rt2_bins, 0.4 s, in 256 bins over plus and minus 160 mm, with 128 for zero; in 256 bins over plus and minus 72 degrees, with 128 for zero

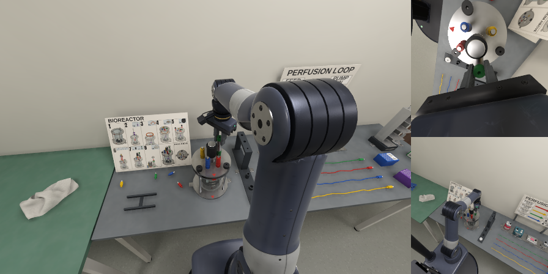R 490 31 290, -1 1 -100, 76 65 0, 23. Base. Head -7 44. Camera 23 144 763, 72 -8 -69, -11 -99 0

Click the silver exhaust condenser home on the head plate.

0 127 128 122 128 128 128 255 128 128 128 128 128
